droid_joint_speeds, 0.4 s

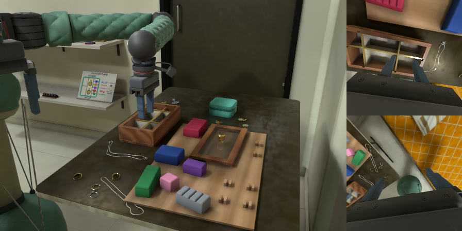R joints 100 33 -86 99 99 -97 67, 772 -67 247, 0 0 -100, 0 -100 0, 110. L joints 90 72 -90 124 89 -89 75, 618 374 86, 0 0 -100, 39 -92 0, 46. Torso joints 496. Camera 1320 -184 441, -67 64 -38, 70 72 -1

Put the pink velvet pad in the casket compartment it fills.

[0.01, 0.00, 0.00, 0.00, 0.00, 0.00, 0.01, 0.00, 0.04, -0.42, -0.01, -0.40, 0.02, -0.02, -0.22, 0.58, -0.002]
